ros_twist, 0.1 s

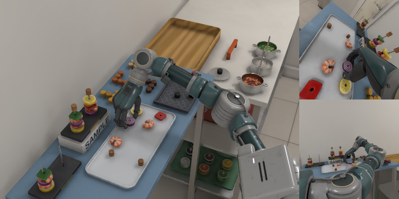R 627 -277 18, 0 0 -100, 11 99 0, 44, tips 15 17 124, 24 76 125, 7 76 125, -10 40 66, -21 39 60. Base. Camera 27 513 957, 42 -64 -65, -83 -55 0

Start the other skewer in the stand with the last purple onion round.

twist: {linear: {x: 0.000, y: 0.000, z: 0.000}, angular: {x: 0.00, y: 0.00, z: 0.00}}
gripper: {position: 0.044}
thumb: {thumb_x: 0.000, thumb_y: 0.000, thumb_z: 0.000}
index: {index_x: -0.001, index_y: -0.003, index_z: 0.009}
middle: {middle_x: 0.000, middle_y: 0.000, middle_z: 0.000}
ring: {ring_x: 0.000, ring_y: 0.000, ring_z: 0.000}
little: {little_x: 0.000, little_y: 0.000, little_z: 0.000}
cmd_vel: {linear: {x: 0.000, y: 0.000}, angular: {z: 0.00}}
